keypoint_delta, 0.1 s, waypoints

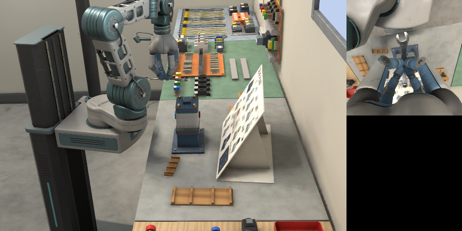R -62 630 1615, 0 100 0, 84 0 54, 9, tips 0 -15 158, 12 0 159, 0 13 158, -13 0 158. Base. Camera 1713, -2 44 90, 100 5 0

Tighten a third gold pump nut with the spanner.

R510501529514500497484500502t500514492i475500485m500478486r524500486 B500500501
